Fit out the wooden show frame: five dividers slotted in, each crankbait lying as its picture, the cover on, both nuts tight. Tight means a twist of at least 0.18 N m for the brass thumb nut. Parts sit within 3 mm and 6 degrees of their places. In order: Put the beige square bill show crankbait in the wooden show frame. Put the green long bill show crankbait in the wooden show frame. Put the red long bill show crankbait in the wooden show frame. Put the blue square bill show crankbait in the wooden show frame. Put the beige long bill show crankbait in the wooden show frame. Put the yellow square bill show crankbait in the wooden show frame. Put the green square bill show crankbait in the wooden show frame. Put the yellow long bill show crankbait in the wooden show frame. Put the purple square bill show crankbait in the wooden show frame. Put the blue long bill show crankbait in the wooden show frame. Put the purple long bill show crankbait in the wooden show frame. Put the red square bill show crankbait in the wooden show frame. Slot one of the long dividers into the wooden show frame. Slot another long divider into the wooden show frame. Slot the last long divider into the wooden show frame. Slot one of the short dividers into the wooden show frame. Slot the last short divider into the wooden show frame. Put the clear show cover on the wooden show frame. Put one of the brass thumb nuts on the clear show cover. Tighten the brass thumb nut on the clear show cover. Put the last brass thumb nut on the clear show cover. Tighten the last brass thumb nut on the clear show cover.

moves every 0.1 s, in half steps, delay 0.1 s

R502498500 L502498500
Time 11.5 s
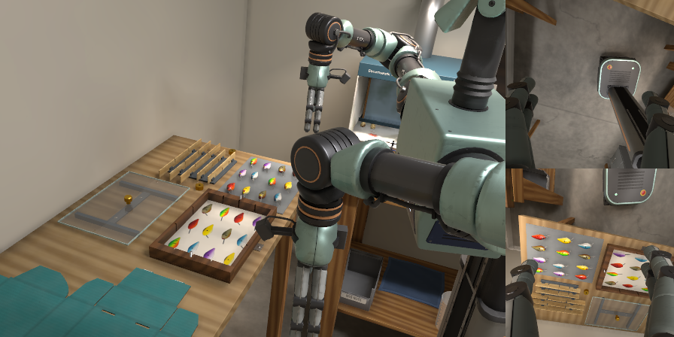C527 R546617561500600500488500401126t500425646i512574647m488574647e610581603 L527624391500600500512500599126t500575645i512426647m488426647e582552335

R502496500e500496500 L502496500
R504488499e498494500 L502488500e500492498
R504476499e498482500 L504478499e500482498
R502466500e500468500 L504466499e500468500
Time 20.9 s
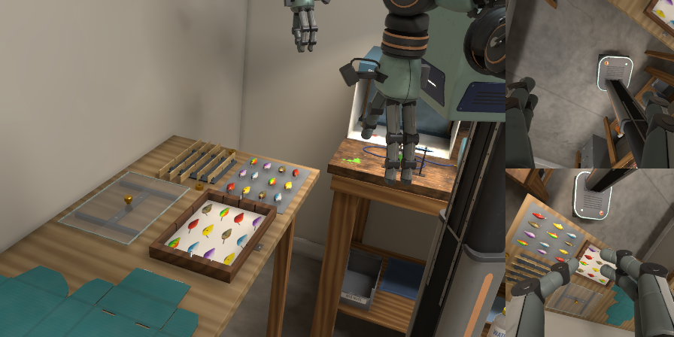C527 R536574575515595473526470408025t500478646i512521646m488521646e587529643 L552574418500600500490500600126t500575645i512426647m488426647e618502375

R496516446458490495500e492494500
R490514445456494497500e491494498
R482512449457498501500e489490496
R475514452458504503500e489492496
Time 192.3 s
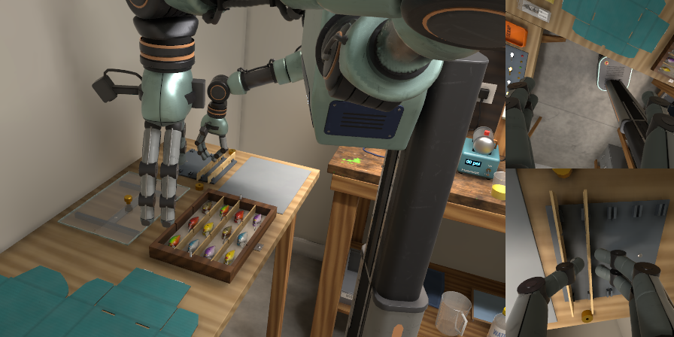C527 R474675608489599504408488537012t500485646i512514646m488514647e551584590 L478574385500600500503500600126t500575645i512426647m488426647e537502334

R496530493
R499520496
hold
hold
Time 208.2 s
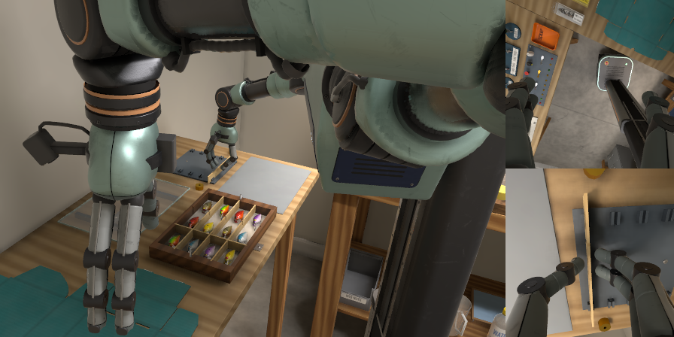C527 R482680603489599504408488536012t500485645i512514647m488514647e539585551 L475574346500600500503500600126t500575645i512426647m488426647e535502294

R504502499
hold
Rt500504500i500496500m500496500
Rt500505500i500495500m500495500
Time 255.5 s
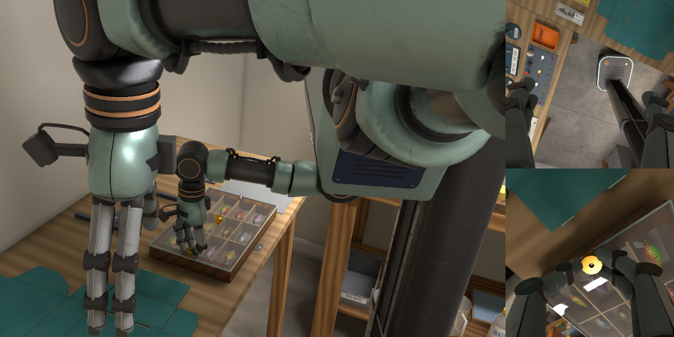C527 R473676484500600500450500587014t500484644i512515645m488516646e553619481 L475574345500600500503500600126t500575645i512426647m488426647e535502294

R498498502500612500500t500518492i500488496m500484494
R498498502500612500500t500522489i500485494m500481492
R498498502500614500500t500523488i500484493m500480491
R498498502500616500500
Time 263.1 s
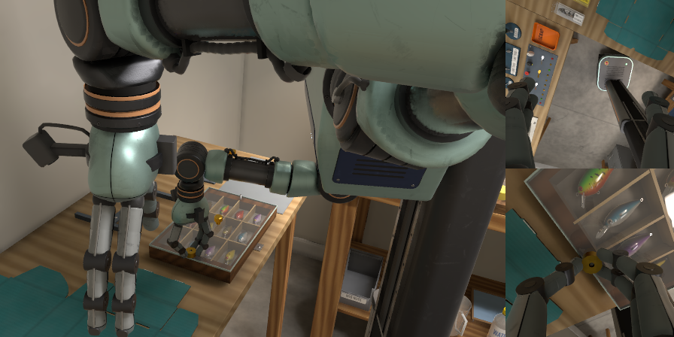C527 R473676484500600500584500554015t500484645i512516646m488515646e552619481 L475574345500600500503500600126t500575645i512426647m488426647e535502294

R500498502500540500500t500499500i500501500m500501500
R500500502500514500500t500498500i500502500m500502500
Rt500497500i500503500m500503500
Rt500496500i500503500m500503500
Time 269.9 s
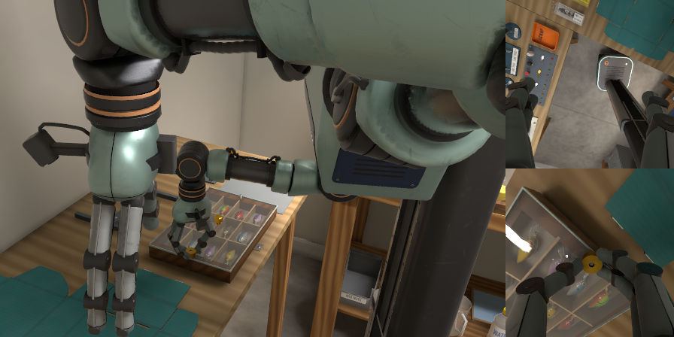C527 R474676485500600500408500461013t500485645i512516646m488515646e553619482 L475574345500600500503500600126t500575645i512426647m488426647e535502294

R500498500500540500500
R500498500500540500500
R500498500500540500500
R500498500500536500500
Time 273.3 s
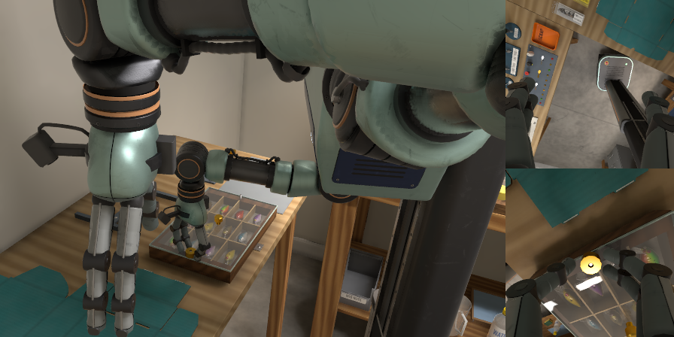C527 R473676484500600500432500574033t500474645i512524646m488524646e553619481 L475574345500600500503500600126t500575645i512426647m488426647e535502294

R502456502
R502448502
R502452502
R502470500
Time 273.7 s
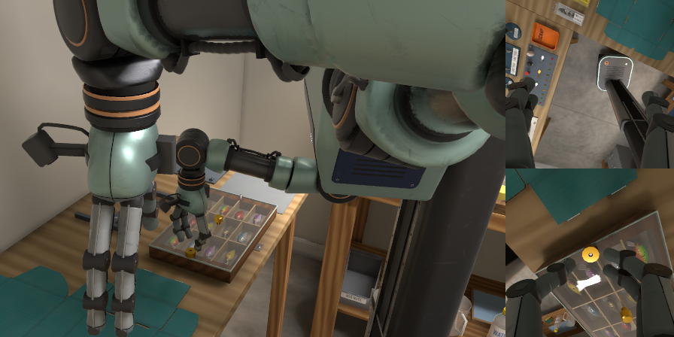C527 R473667484500600500432500574033t500474645i512524646m488524646e552619481 L475574345500600500503500600126t500575645i512426647m488426647e535502294

hold
hold
hold
hold
R503510503500496502500
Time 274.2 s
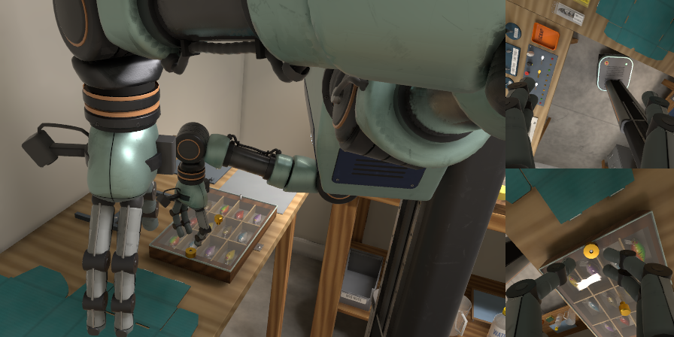C527 R473665484500600500432500574033t500474645i512524646m488524646e552619481 L475574345500600500503500600126t500575645i512426647m488426647e535502294

R503524503500492502500
R504536501500486500500
R502540502500484500500
R502534502498486500500
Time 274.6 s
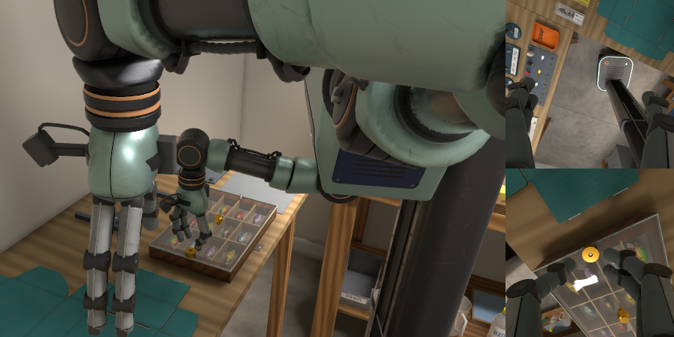C527 R473670484500600500428500570033t500474645i512524646m488524646e553619481 L475574345500600500503500600126t500575645i512426647m488426647e535502294

R502524502498490500500
R502512502
R502504502
hold
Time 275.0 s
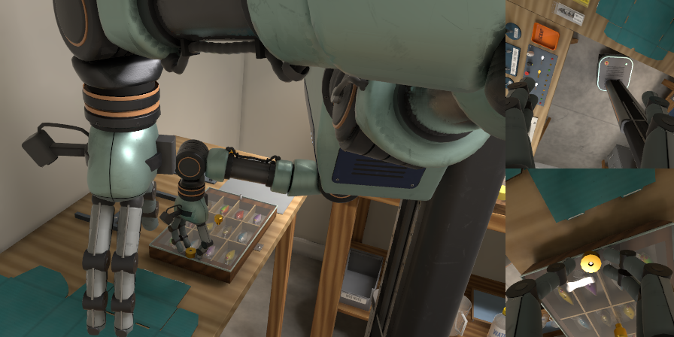C527 R473675484500600499423500564033t500474645i512524646m488524646e553619482 L475574345500600500503500600126t500575645i512426647m488426647e535502294

hold
R502502502500488500500
R502504502500478500500t500504500i500497500m500496500
R502502502500484500500t500505500i500496500
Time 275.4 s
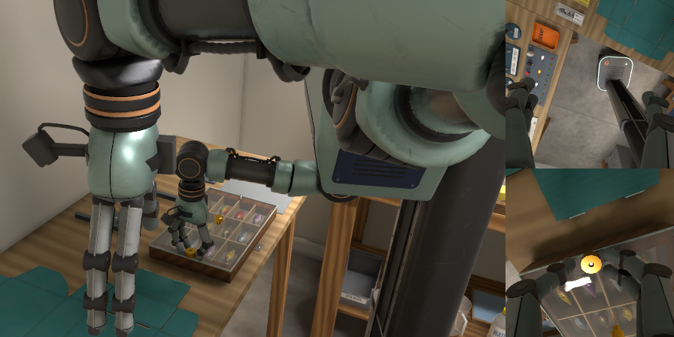C527 R473676484500600499420500559033t500474645i512524646m488524646e553619482 L475574345500600500503500600126t500575645i512426647m488426647e535502294

Rm500496500
Rt500505500i500496500m500496500
Rt500505500i500496500m500496500
Ri500496500m500496500
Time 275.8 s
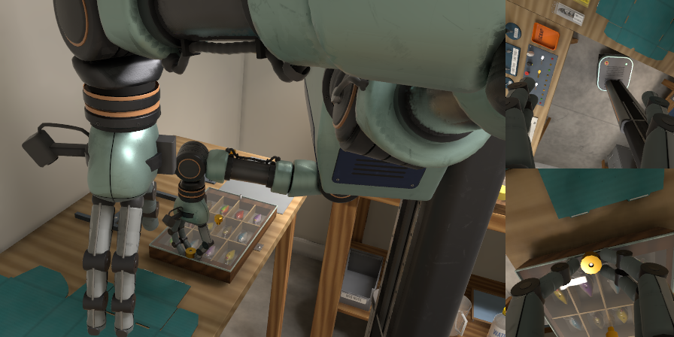C527 R473676484500600500417500556023t500479645i512520646m488519646e553619482 L475574345500600500503500600126t500575645i512426647m488426647e535502294

Rt500505500i500496500m500496500
Rt500505500i500496500m500501500
Rt500499500i500496500m500501500
Rt500505498i500497499m500496499
Rt500515494i500489496m500487496
Rt500525488i500483493m500481493
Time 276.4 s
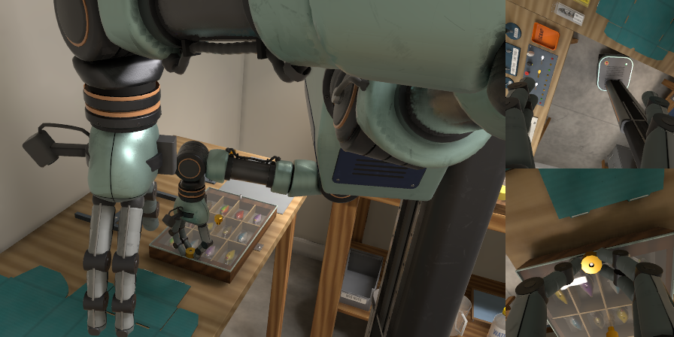C527 R473676484500600500417500556018t500482646i512517647m488519647e553619482 L475574345500600500503500600126t500575645i512426647m488426647e535502294

Rt500522489i500484493m500484493
Rt500523488i500483493m500483493
Rt500523488i500482492m500482493
hold
Rt500524487
R500498502500502502500
R500498502500516502500
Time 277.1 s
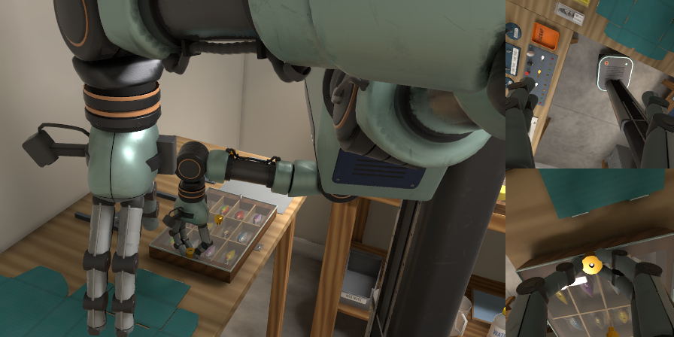C527 R474676484500600500417500556013t500485645i512515646m488516646e553619482 L475574345500600500503500600126t500575645i512426647m488426647e535502294

R500498502500532500500
R500498502500540500500
R500498502500542500500
R500500502500542500500
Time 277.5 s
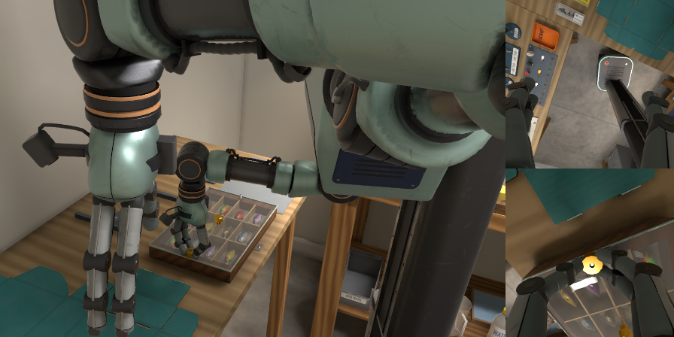C527 R474676484500600500429500570014t500485645i512515646m488517646e553619481 L475574345500600500503500600126t500575645i512426647m488426647e535502294

R501500504500540500500t500524488m500480492
R503500505500526500500
R505500505i500486494m500478491
hold
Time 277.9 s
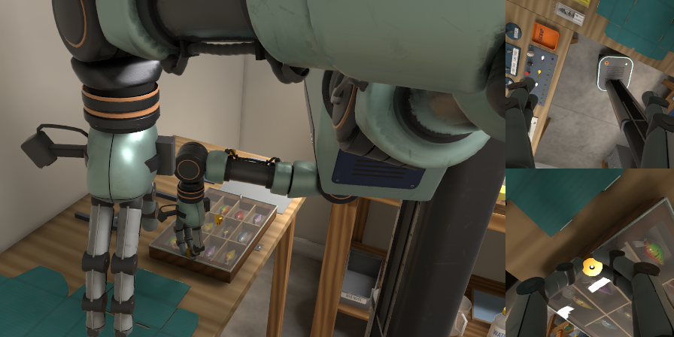C527 R473676484500600500449500586013t500485645i512512645m488518646e553619481 L475574345500600500503500600126t500575645i512426647m488426647e535502294

hold
Rt500518492i500491496m500483494
Rt500506498i500497499m500494499
Rt500499500i500501500m500501500
Rt500498500i500502500m500502500
Rt500497500i500503500m500503500
Rt500496500i500504500m500504500
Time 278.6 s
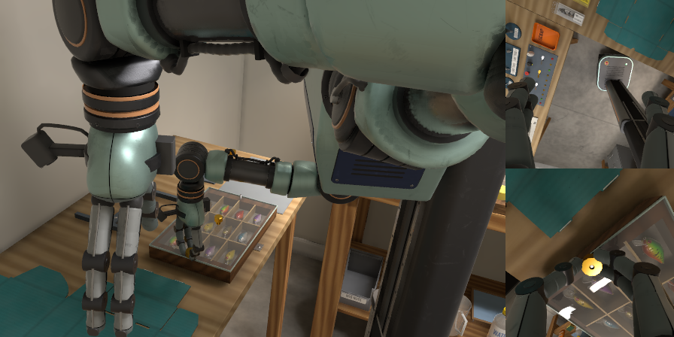C527 R473676484499600500449500586017t500482645i512513646m488520647e553619481 L475574345500600500503500600126t500575645i512426647m488426647e535502294

Rt500492500i500511500m500507500
Rt500494500i500513501m500508500
Ri500512500m500507500
Ri500504500m500506500
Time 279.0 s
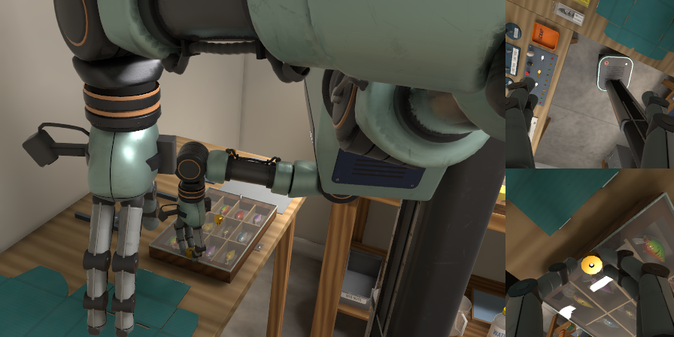C527 R473676484500600500449500586032t500475645i512523646m488525646e553619481 L475574345500600500503500600126t500575645i512426647m488426647e535502294

R500496502
R500476502i500498500
R500454502m500498500
R502446502m500496500
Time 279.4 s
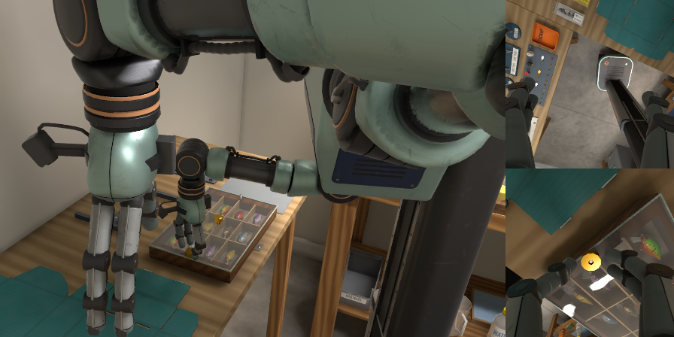C527 R473673484500600500449500586035t500475645i512526646m488530646e553619481 L475574345500600500503500600126t500575645i512426647m488426647e535502294

R504452501m500495500
R502470502
hold
hold
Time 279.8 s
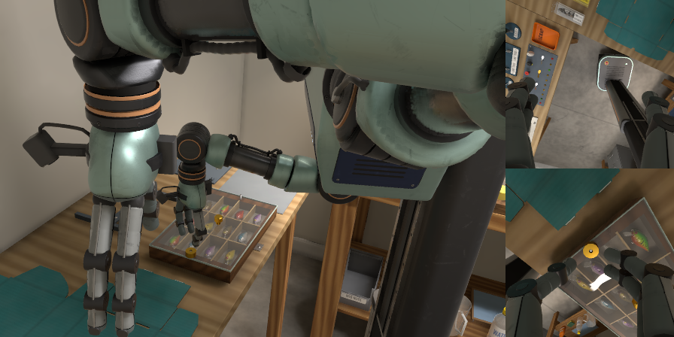C527 R473665484500600500449500586033t500475645i512525646m488525646e552619481 L475574345500600500503500600126t500575645i512426647m488426647e535502294

R502500502
hold
B499493500
B498480500
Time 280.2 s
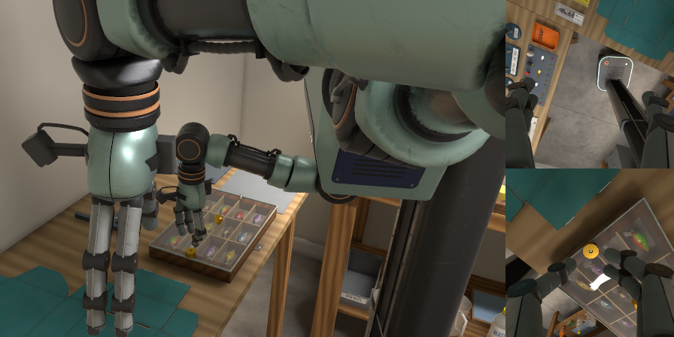C527 R473665484500600500449500586033t500475645i512525646m488525646e552619480 L475574345500600500503500600126t500575645i512426647m488426647e535502294

B497465501
B496453501
B494445501
B493439501
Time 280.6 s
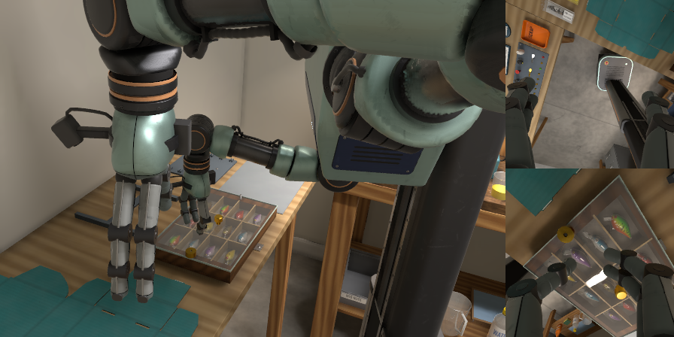C527 R475665499500600501449499586033t500475645i512525646m488524646e554619494 L478575360500600501503499600126t500575645i512426647m488426647e537500308

B494439501
B495443500
B495450500
B496460501
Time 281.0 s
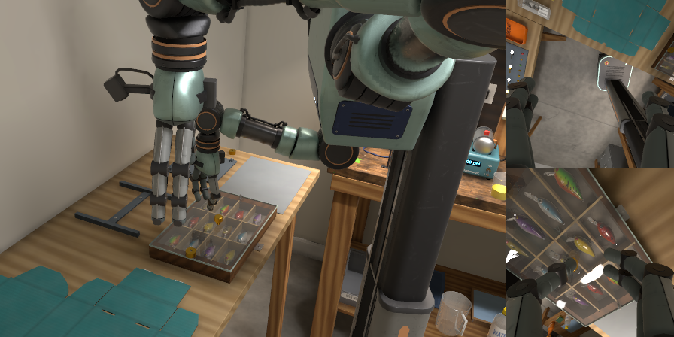C527 R479665526500600500449500586033t500475645i512525646m488525646e557619519 L481574388500600500503500600126t500575645i512426647m488426647e540502333

B497473501
B498486500
hold
hold
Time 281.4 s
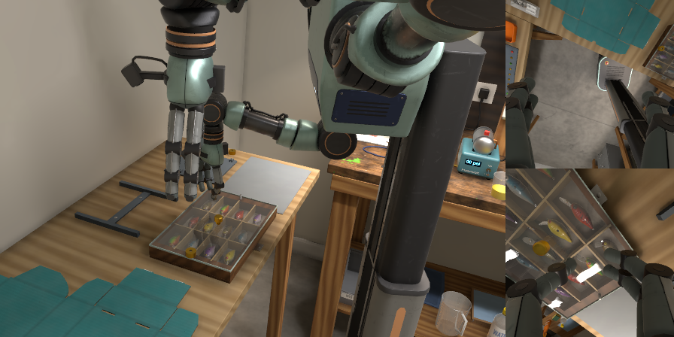C527 R480665537500600499449500586033t500475645i512525646m488525646e558619532 L483574399500600499503501600126t500575645i512426647m488426647e542502346

hold
hold
hold
hold
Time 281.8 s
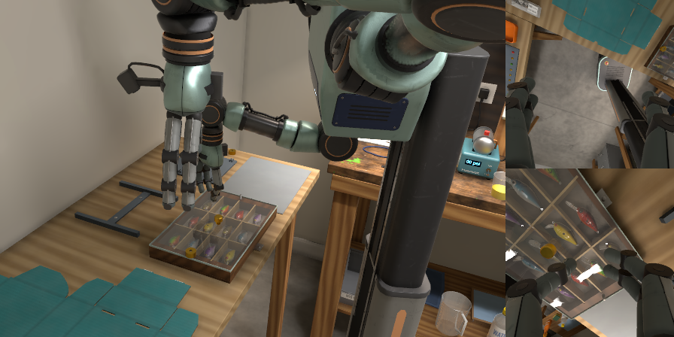C527 R480665534500600500449500586033t500475645i512525646m488525646e559619532 L482575395500600501503499600126t500575645i512426647m488426647e542502345

hold
hold
hold
R504498509500492500500t500497500i500502500m500502500
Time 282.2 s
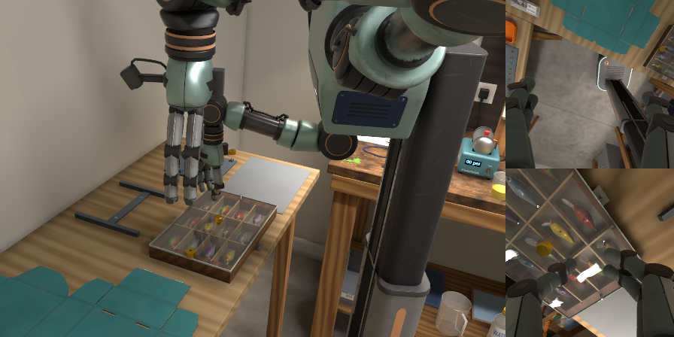C527 R480665536500600500449500586033t500475645i512525646m488525646e559619532 L483574397500600500503500600126t500575645i512426647m488426647e542502346

R506498527500482500500
R507500552500468500500
R510502572500456500500
R515502595498442500500
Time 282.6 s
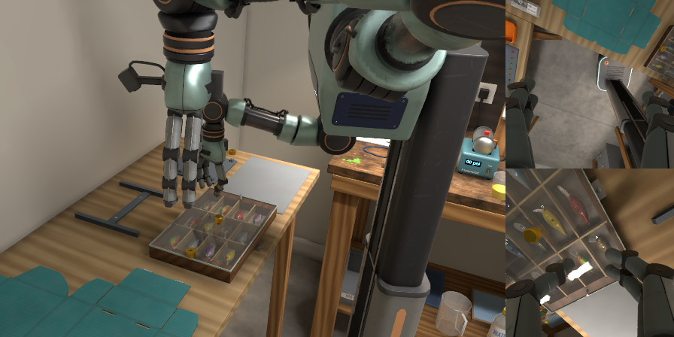C527 R480665542500600501435499576037t500472645i512527646m488526646e559619541 L482574396500600500503500600126t500575645i512426647m488426647e542502346

R516502609498430500500
R515502615500424500500
R516502619500420500500
R517500623500418500500
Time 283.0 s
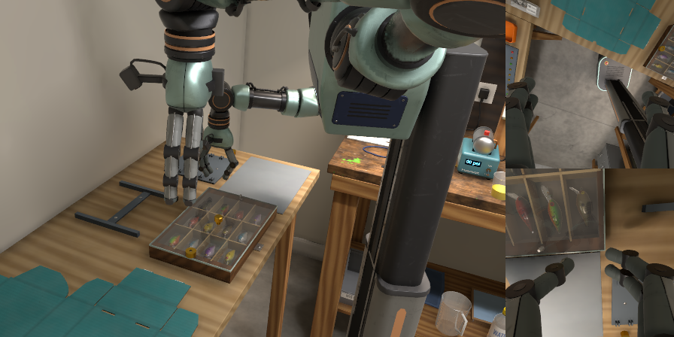C527 R483666566500600500405500532037t500472645i512527646m488526646e561609574 L483574397500600500503500600126t500575645i512426647m488426647e542502346

R518500627500416500500
R519500631500414500500
R519500633500412500500
R517500625500416500500
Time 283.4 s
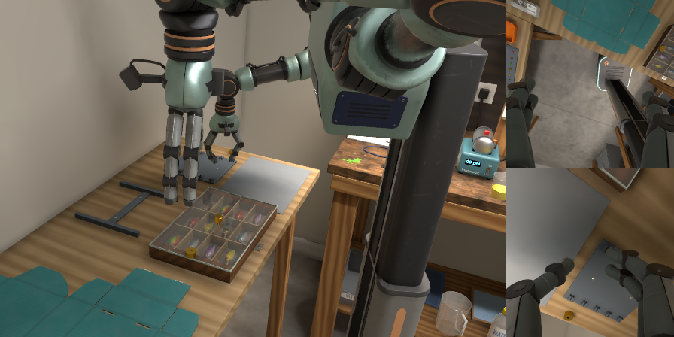C527 R486667594500600500404500470037t500472645i512527646m488526646e561585600 L483574397500600500503500600126t500575645i512426647m488426647e542502346

R516500619500420500500
R514500610500426502500
R516500607500426502500
R516500601500428500500
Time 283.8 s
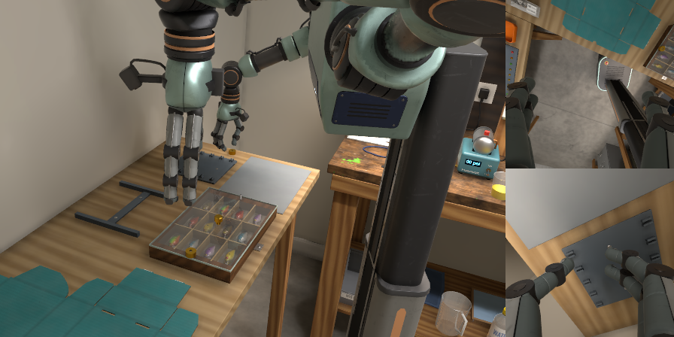C527 R488667619500600500437500423037t500472645i512527646m488526646e557569610 L482574397500600500503500600126t500575645i512426647m488426647e542502346

R513500597500432500500
R512504594502436500500
R512520573502448500500
R509538549502464500500
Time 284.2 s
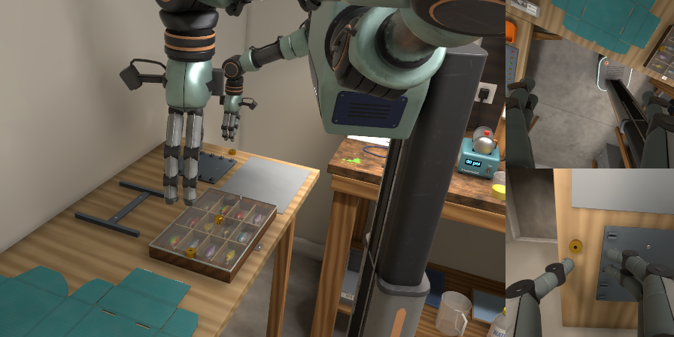C527 R490668640500600500479500402037t500472645i512527646m488526646e554571609 L483574397500600500503500600126t500575645i512426647m488426647e542502346

R507546521502482500500
R503542503
R502524498
hold
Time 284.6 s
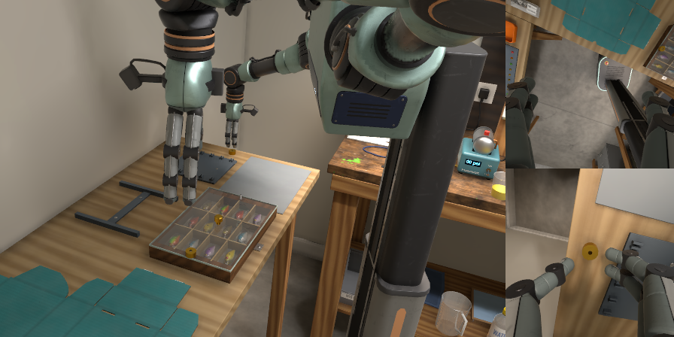C527 R491678645500600499491499400037t500472645i512527646m488526646e549583603 L482574397500600500503500600126t500575645i512426647m488426647e542502346

hold
hold
R502498500
hold
R502508500
